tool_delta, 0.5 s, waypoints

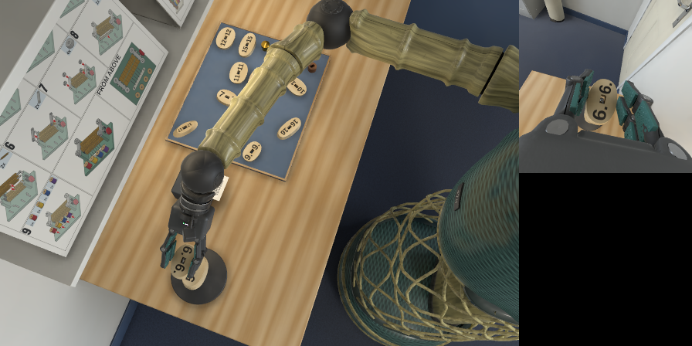R -174 1053 154, -25 70 -67, -94 -1 35, 50. Base. Camera 1369, 0 95 32, 100 0 0

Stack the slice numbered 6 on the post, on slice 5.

R420500579500500500490 B500500500
